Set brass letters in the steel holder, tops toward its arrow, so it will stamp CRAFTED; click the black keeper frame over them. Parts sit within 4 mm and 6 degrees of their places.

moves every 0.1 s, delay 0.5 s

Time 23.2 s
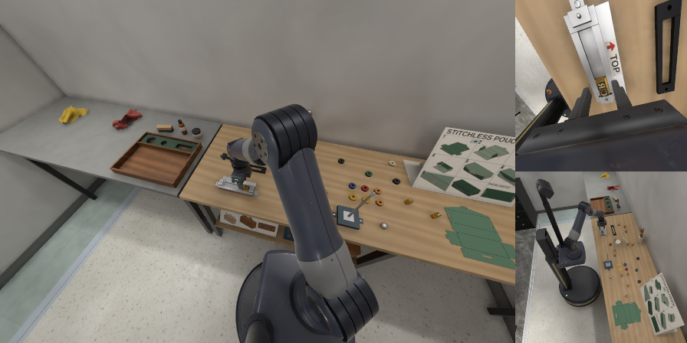C553 R486667364500600500528500596040e515550310

hold
R500500499
hold
hold
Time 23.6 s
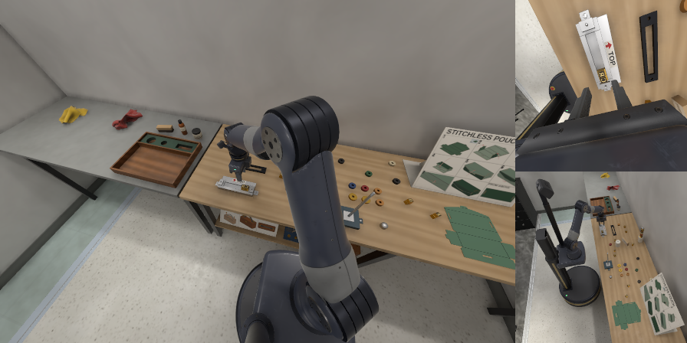C553 R486653364500600500528500596040e518544305

B500502500
B500509500
B500520500
B500531500
B500540500
B500547500
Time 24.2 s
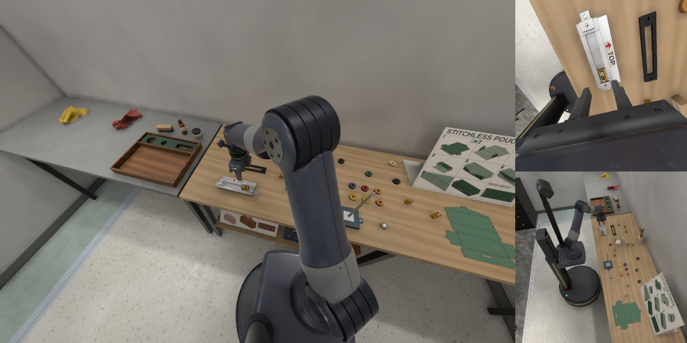C553 R486654364500600500528500596040e518544305

B501553500
B501560500
B500565499
B500567499
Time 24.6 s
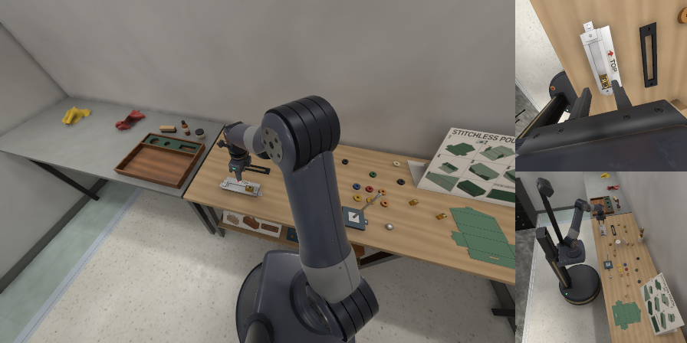C553 R486654364500600500528500596040e515544305

B500566500
B501567500
B501563500
B500559500
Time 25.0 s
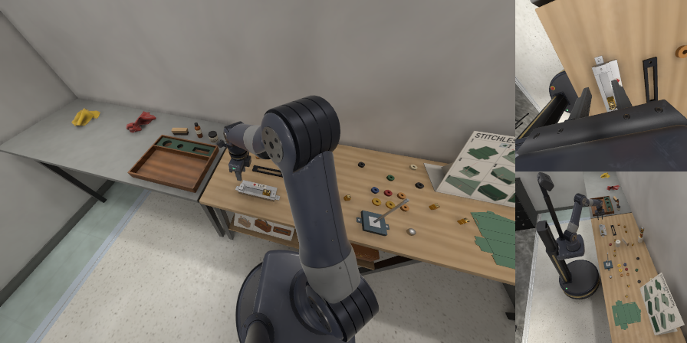C553 R486654364500600500528500596040e514544306

B500554500
B500548500
B500539500
B500529500
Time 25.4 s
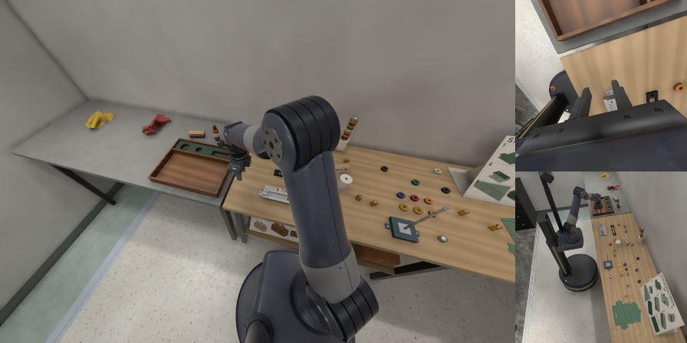C553 R486654364500600500528500596040e516544306

B500520500
B500510500
hold
hold
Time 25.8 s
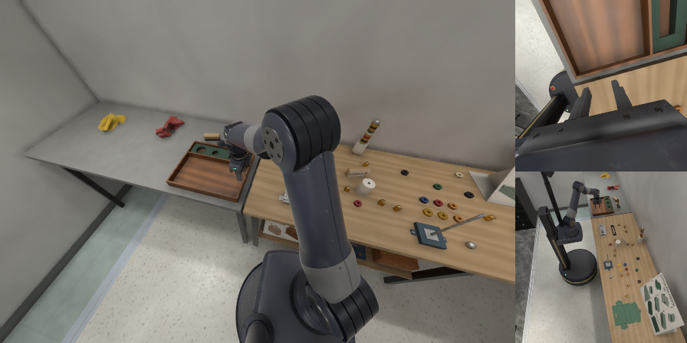C553 R486654364500600500528500596040e517544305

hold
hold
R514501506500501500500
R531503514500502500500
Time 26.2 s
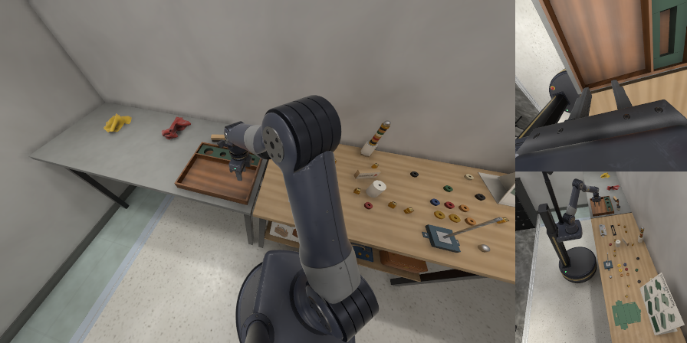C553 R486654364500600500528500596040e519544304

R545505522500504500500
R552506526500508500500
R557506528500512500500
R556506527501515500500
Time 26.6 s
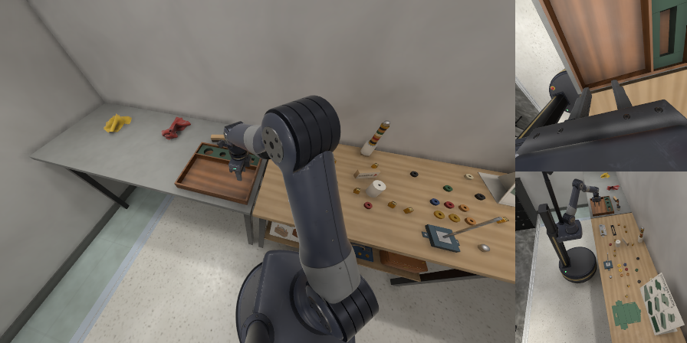C553 R486654364500600500528500596040e519544305

R556507527501517500500
R556507527500518500500
R557506528500518499500
R556506527501518499500
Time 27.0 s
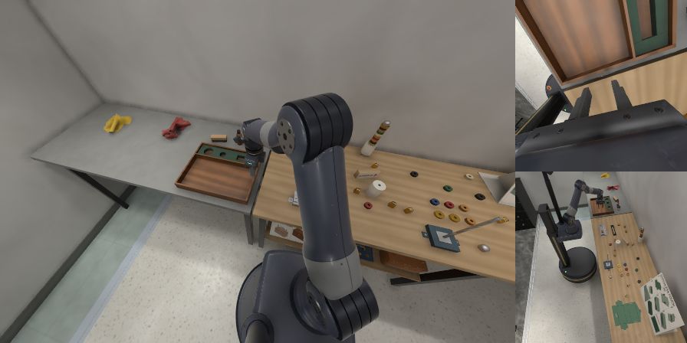C553 R507656374500600499537501593040e529546312

R556506526501518500500
R556506527500518500500
R556506527500519499500
R556507527500519499500
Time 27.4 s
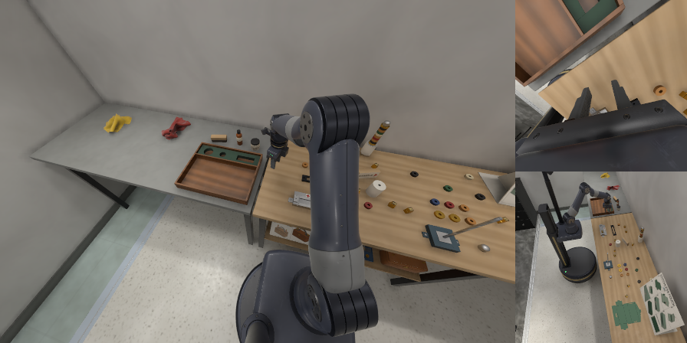C553 R531659386499600499560501580040e540551320

R556507527501518500500
R556508527501517500500
R549510523500515499500
R538514518500512499500
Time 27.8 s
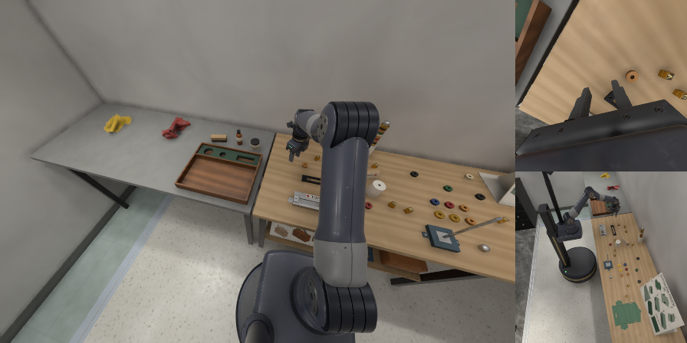C553 R556662398499600499579501561040e552561327

R523517511501508500500
R510517505501505500500
R502509501
hold
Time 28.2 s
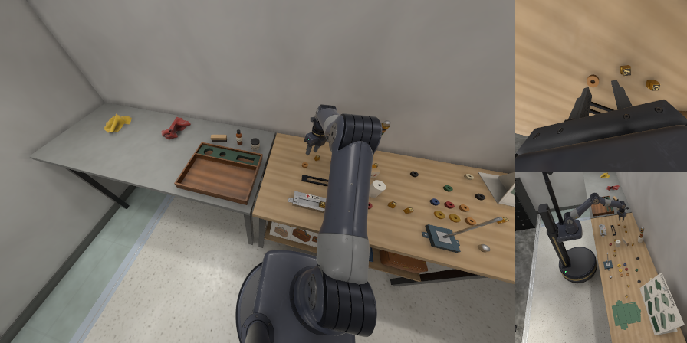C553 R580666409500600500593501537040e564576335

hold
hold
hold
R499499499
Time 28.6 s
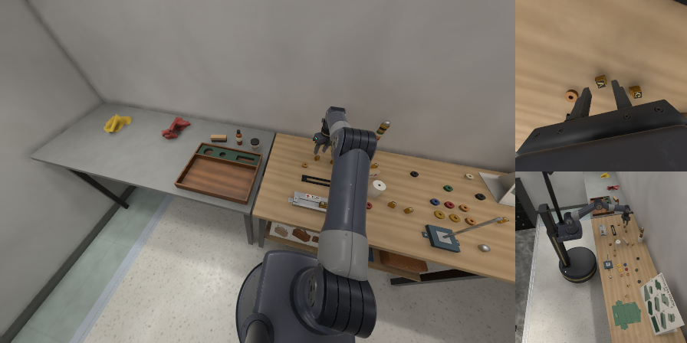C553 R589673414500600500596500527040e568585337

hold
hold
hold
R499505499500499500500
R498512498500497500500
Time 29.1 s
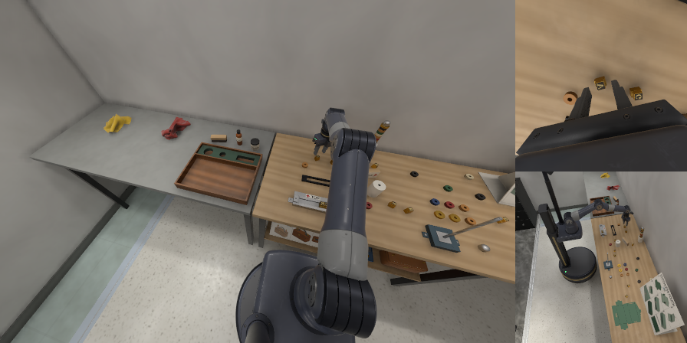C553 R589673414500600500596500527040e568585337

R498515497
R499513497
R500510499
R500506499500500500460
R500503499
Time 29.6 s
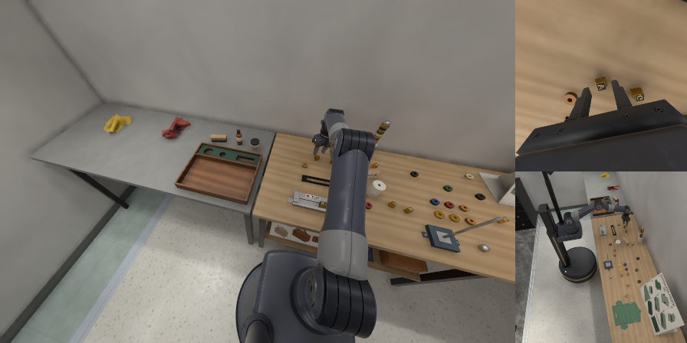C553 R588676414500600500596500529040e568586338

hold
hold
hold
R500484498500499500500
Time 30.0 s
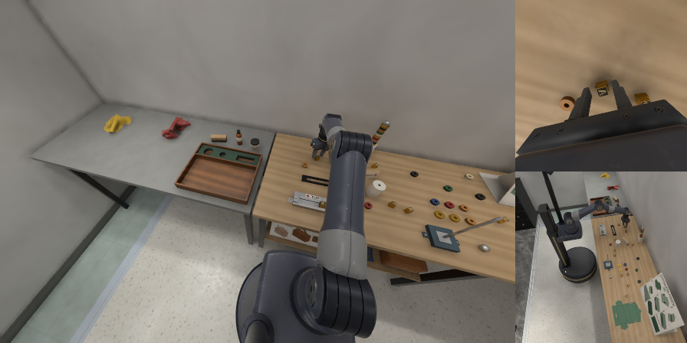C553 R588681413500600500596500530034e568588338

R500468495500498500500
R496458481501495500500
R492459465500490500500
R489470452500484500500
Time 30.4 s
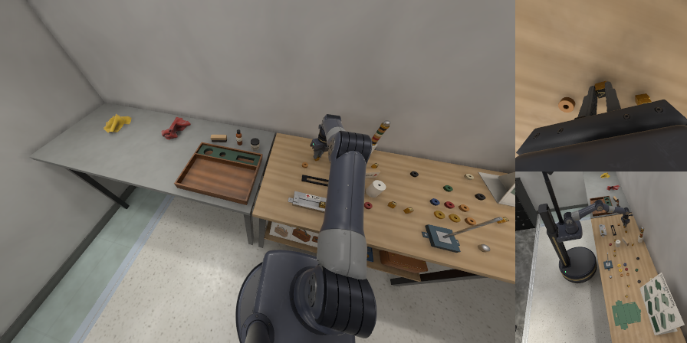C553 R588681413500600500596500530017e568588339

R488484444500480500500
R487493440499478500500
R487497439499477500500
R486499439499477500500
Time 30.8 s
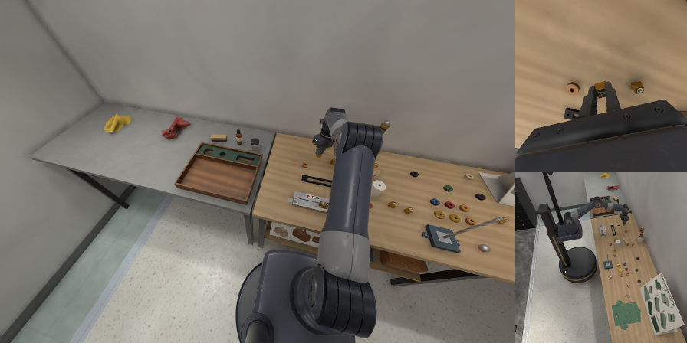C553 R586666405500600500593500538017e566571331

R486499438499477500500
R486500438499477500500
R487501440500477500500
R488506445500478500500
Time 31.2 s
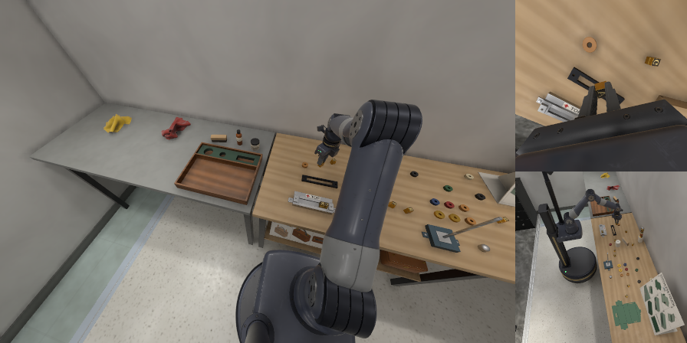C553 R580662380500600501576499566017e562550316

R490512456499481500500
R494517472499486500500
R498517487499492500500
R500511496
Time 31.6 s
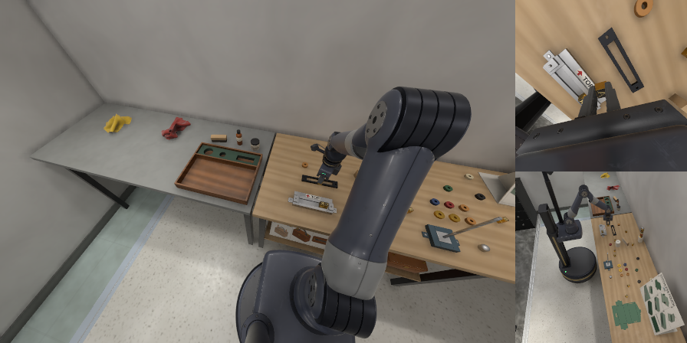C553 R573662354501600501548499588017e559538302

R500503499500499501500
hold
R500499499500500500500
hold
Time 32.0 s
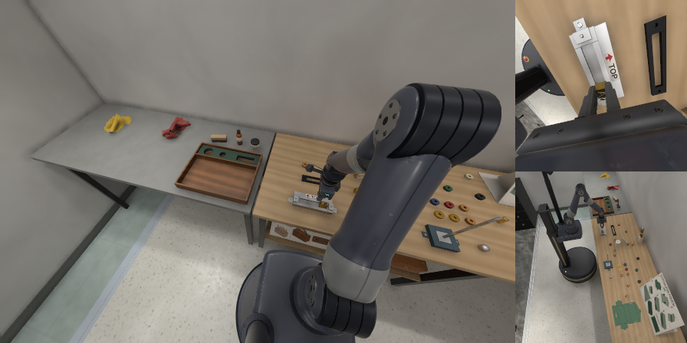C553 R570669342500600500528500596017e559537301

hold
hold
hold
R501500500
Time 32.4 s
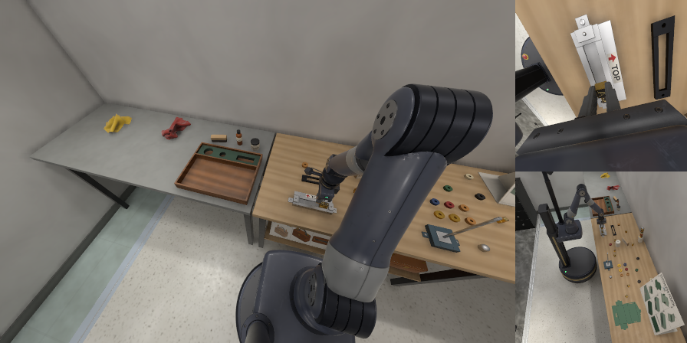C553 R570670341500600500527500596017e559538301

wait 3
R500504498
R499509497
R499512498
R500512499
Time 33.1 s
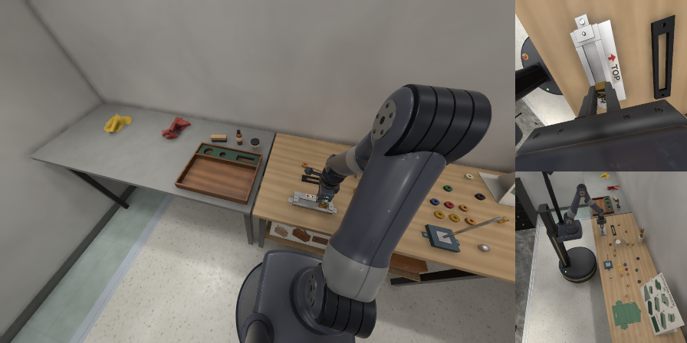C553 R570670341500600500528500596017e559538301

R501511499
R501509499
R502506499
R502504499
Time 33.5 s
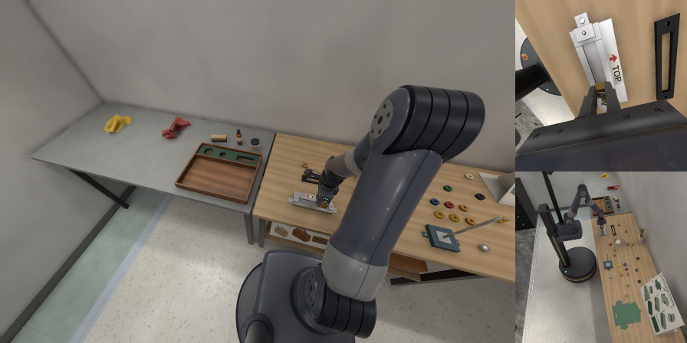C553 R570673341500600500528500596017e560539304

R502503499
R502503499
hold
hold
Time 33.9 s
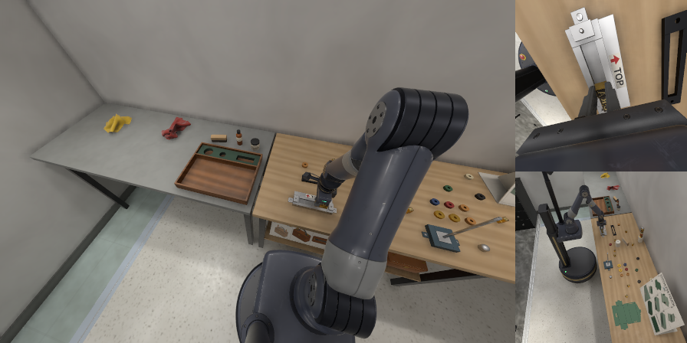C553 R570677341500600500527500596017e561542307

R501502499500500500513
hold
hold
hold
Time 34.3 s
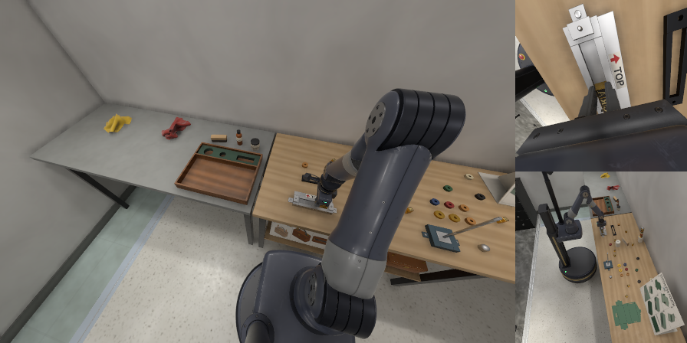C553 R571678341500600500528500596017e561543308

R501492500500501500510
R502477502500502500500
R506466512501508500500
R514463527500518500500
R520467539500526500500
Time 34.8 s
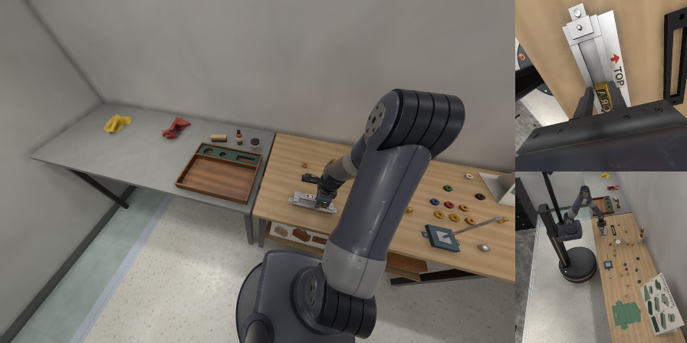C553 R571679341500600500528500596030e562543308

R525473548500531500500
R525479548500533500500
R523483544500533500500
R518486536500529500500
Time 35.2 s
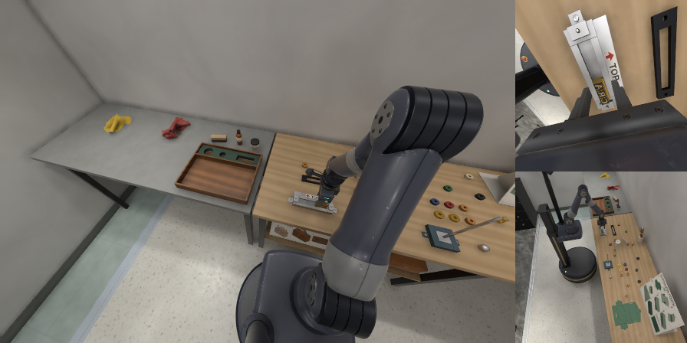C553 R573668345500600501536500593040e560538302

R513489526500522500500
R508494514501513500500
R504497505501506500500
hold
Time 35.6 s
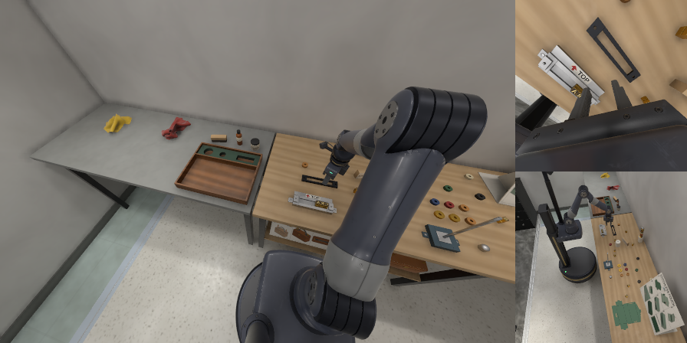C553 R583657364500600500574500567040e564542307

hold
hold
B500498500
B500492500
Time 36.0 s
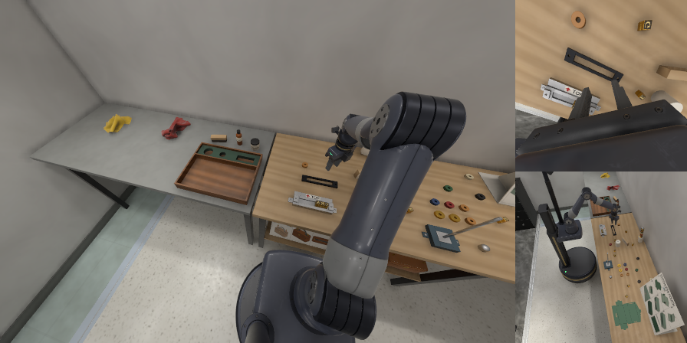C553 R589654374500600500590500543040e566545310

B500483500
B499473500
B499464500
B499457500
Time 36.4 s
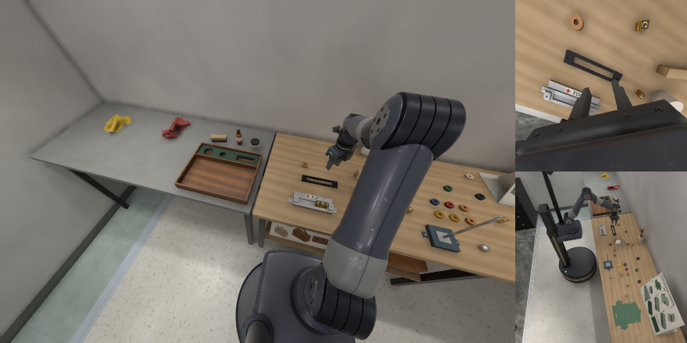C553 R589654374500600500590500543040e566545310

B499450500
B499445500
B499440499
B499436499
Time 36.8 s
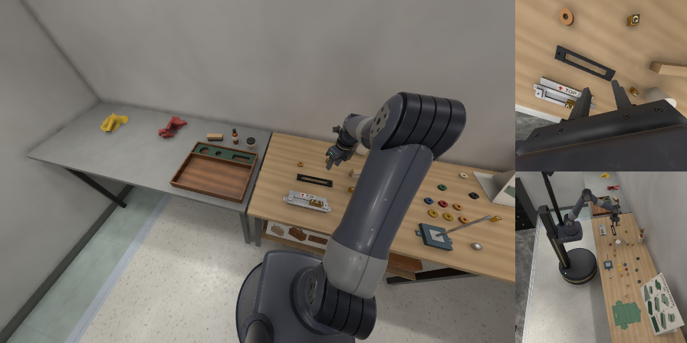C553 R589654374500600500590500543040e566545310

B498432500
B498432500
B499432500
B499431500
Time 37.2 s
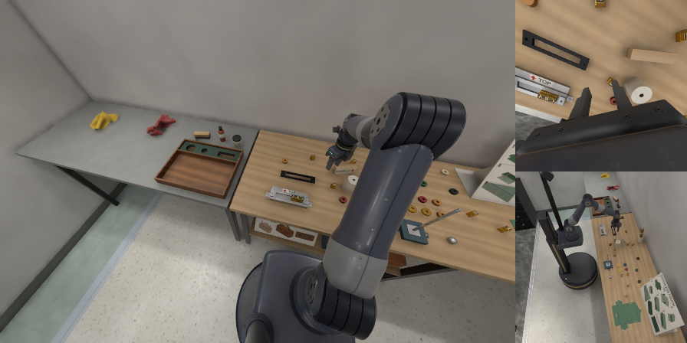C553 R589654374500600500590500543040e566545310

B499435500
B498439499
B499442499
B499447500
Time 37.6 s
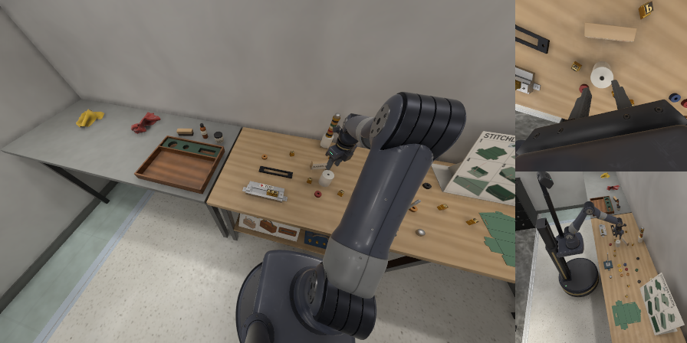C553 R589654374500600500590500543040e566545310

B499454500
B499462500
B499470500
B500478500
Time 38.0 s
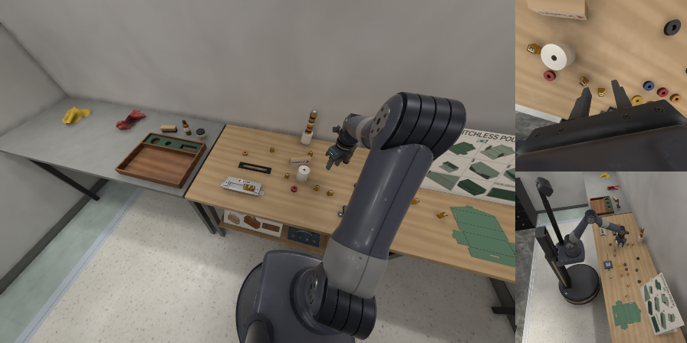C553 R589654374500600500590500543040e565545310

B500487500
hold
hold
hold
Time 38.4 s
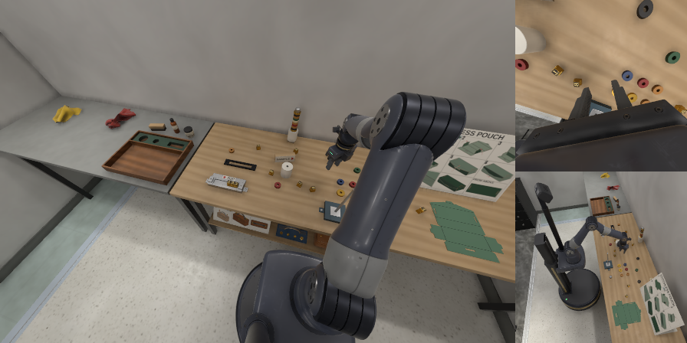C553 R588654374500600500590500543040e565545310

hold
R515501493
R531504486
R545506479
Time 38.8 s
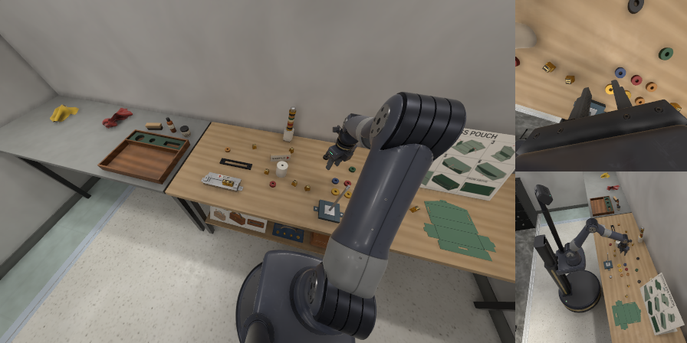C553 R589654374500600500590500543040e566545310

R554507475
R560507473
R559507474
R559507474
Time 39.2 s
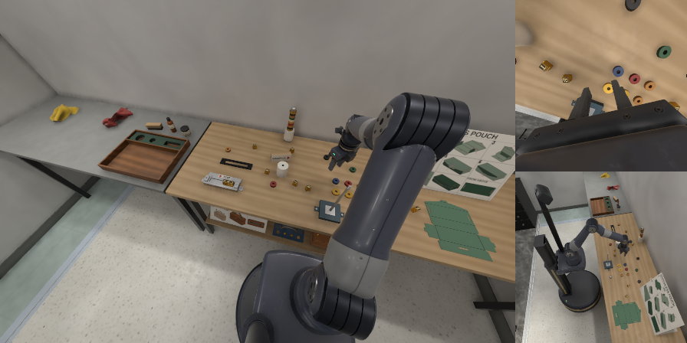C553 R595655371500600500590500543040e569545309

R559507474
R558507474
R558508473
R559508473
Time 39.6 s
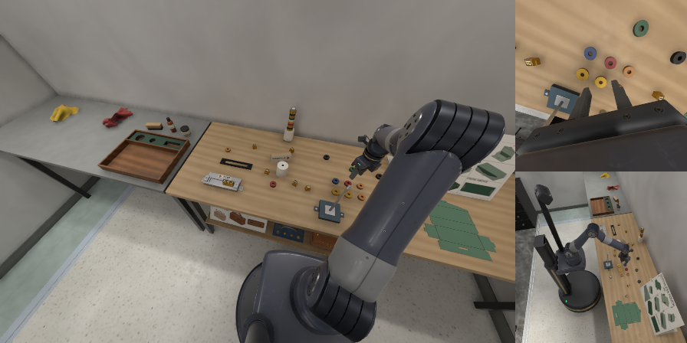C553 R619658360499600500590501543040e581548305

R559507474
R559507474
R557508474
R550511477
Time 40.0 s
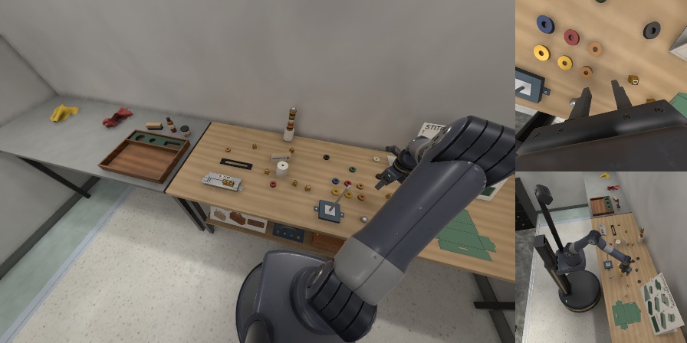C553 R645661349499600500590501543040e595554301

R542515481
R525517489
R511517494
R502510499
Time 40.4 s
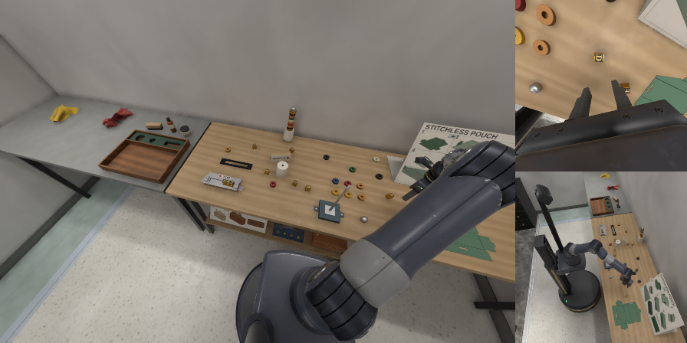C553 R671665337499600500590501543040e609565297

R500503499500500499500
hold
R498499500
R498500500500501500500
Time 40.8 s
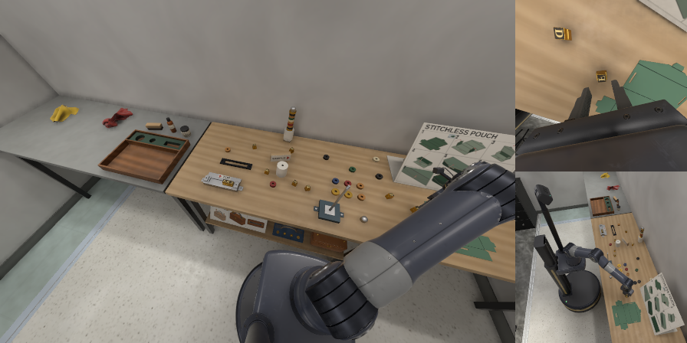C553 R683672331499600500590501543040e617576295

R498501502500505500500
R498504504500509500500
R498507505500511500500
R498509505500510500500
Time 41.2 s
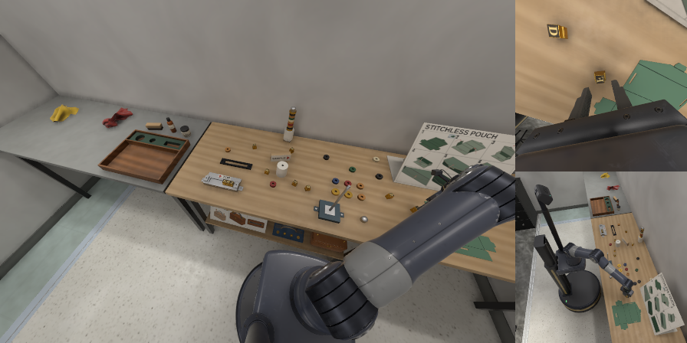C553 R683673331500600500590500543040e618576295

R498511503500506500500
R499512501
R500509500
R500505500500500499460
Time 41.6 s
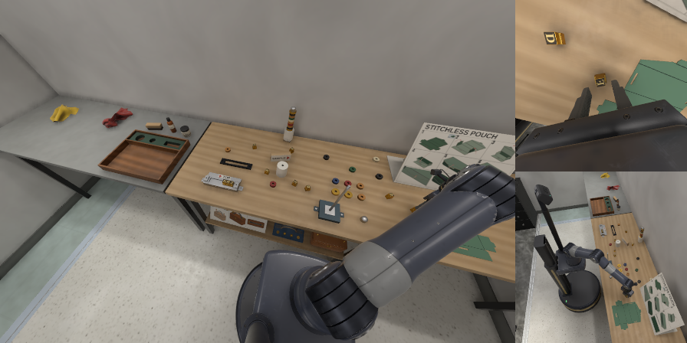C553 R683675333500600500595500532040e618578296

R499503499
hold
hold
hold
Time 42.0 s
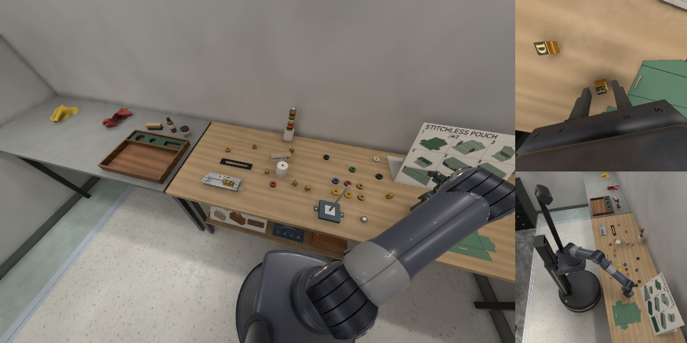C553 R683680334500600500596500527040e619581297

hold
hold
hold
hold
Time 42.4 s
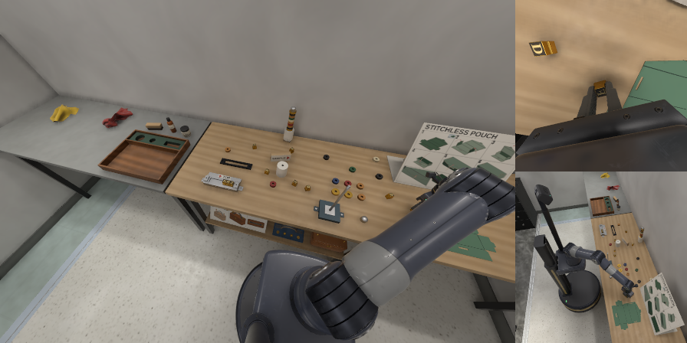C553 R683681334500600500596500527018e619581297

hold
hold
R498498500
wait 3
R498482499
R494465501
R479456507500499500500
R462459513500498501500
